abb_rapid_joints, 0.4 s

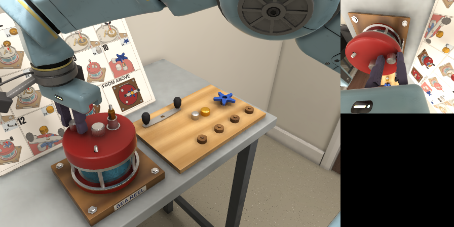R joints -54 54 -36 65 6 83 69, 576 387 129, 0 0 -100, 96 29 0, 28. Torso joints 475. Camera 137 515 449, 62 -52 -59, -65 -76 -1
MoveAbsJ [-53.5,54.0,-35.8,64.6,6.1,83.1,68.6], vmax, fine, tool0;
g_MoveTo 27.7;
Set_torso [475.1];

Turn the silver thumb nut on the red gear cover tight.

MoveAbsJ [-48.4,50.7,-21.5,65.8,-4.3,78.4,26.3], vmax, fine, tool0;
